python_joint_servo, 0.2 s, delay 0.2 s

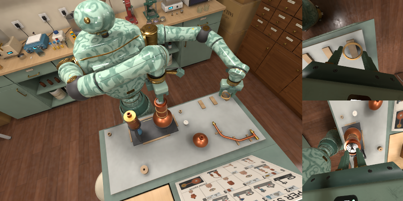R joints 117 -6 -82 66 -122 130 -50, 464 78 317, 0 0 -100, 98 -21 0, 22. L joints 89 66 -96 70 -115 89 -63, 508 521 44, 1 0 -100, 66 75 1, 59. Torso joints 313. Base. Camera 779 -60 804, -54 16 -83, 47 88 -13
right.servo_j([2.034, -0.097, -1.427, 1.151, -2.135, 2.261, -0.878])
right.gripper.move(0.022)
left.servo_j([1.552, 1.144, -1.672, 1.225, -2.011, 1.549, -1.095])
left.gripper.move(0.059)
torso.move(0.313)
base.move(0.000, 0.000, 0.000)

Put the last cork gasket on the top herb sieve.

right.servo_j([2.073, 0.117, -1.427, 1.355, -2.092, 2.299, -0.899])
left.servo_j([1.693, 1.183, -1.668, 1.455, -2.106, 1.737, -0.983])
left.gripper.move(0.057)
